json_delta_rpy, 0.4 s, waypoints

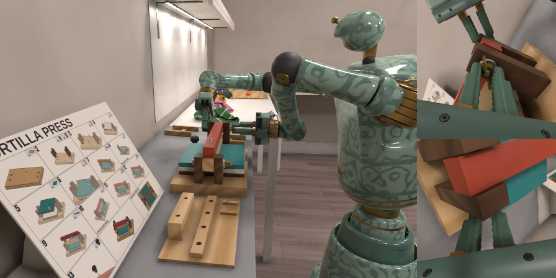R 662 8 121, -1 65 -76, -1 76 65, 14. L 548 9 121, 100 2 1, 1 -21 -98, 15. Base. Camera 499 1072 397, 13 -95 -29, -99 -14 -1

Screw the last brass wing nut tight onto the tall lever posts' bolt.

{"right": {"position": {"x": -0.6, "y": 0.1, "z": 0.1}, "rotation": {"roll": 0.0, "pitch": -0.2, "yaw": 0.4}, "grip": 0.00}, "left": {"position": {"x": 0.5, "y": -0.7, "z": -1.2}, "rotation": {"roll": -13.0, "pitch": -0.1, "yaw": 0.0}, "grip": 0.40}, "base": {"forward": -0.1, "left": -0.5, "turn_left": -0.1}}
